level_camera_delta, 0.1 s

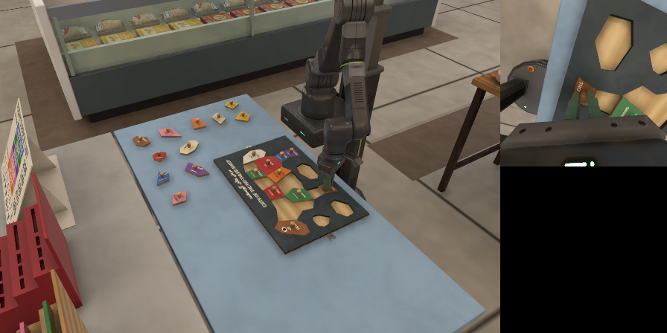R 256 915 1004, -1 100 0, -59 0 -81, 13. Base. Camera 945, -1 64 77, 100 1 0

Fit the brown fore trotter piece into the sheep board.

R501501500500500500515 B500500500
